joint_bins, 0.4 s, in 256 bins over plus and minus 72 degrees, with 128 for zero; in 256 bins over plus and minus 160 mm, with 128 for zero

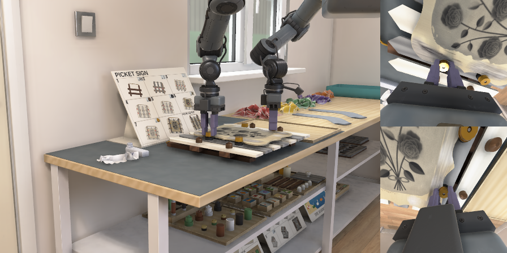R joints 37 58 -84 124 -68 -44 143, 229 -241 70, 0 0 -100, 5 -100 0, 22. L joints 74 -13 -119 59 -61 -1 -118, 435 -88 70, 0 0 -100, -97 23 0, 22. Torso joints 596. Base. Camera 165 1299 354, 23 -95 -19, -97 -24 0

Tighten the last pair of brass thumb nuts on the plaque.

131 128 125 128 130 128 78 93 121 131 141 125 121 118 170 93 128 128 128 128
